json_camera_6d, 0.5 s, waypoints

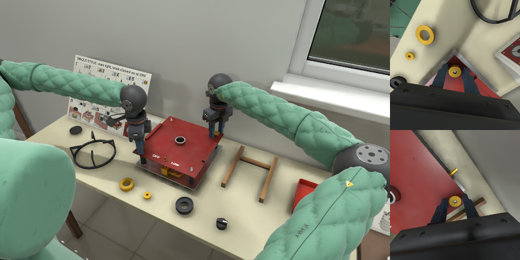R 85 9 993, -2 78 63, 81 -36 46, 36. L -199 63 920, -2 78 63, -6 -63 78, 36. Base. Camera 731, 2 -78 -63
{"right": {"position": [0.085, 0.009, 0.993], "rotation": [-0.587, -0.518, 0.622, 0.810, -0.360, 0.463], "gripper": 0.036}, "left": {"position": [-0.199, 0.063, 0.920], "rotation": [-0.998, 0.023, -0.053, -0.056, -0.629, 0.775], "gripper": 0.036}, "base": [0.000, 0.000, 0.000]}

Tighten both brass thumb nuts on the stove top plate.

{"right": {"position": [0.085, 0.010, 0.993], "rotation": [-0.991, 0.071, -0.115, -0.133, -0.625, 0.769], "gripper": 0.036}, "left": {"position": [-0.199, 0.062, 0.920], "rotation": [-0.383, 0.576, -0.722, -0.924, -0.252, 0.289], "gripper": 0.036}, "base": [0.000, 0.000, 0.000]}
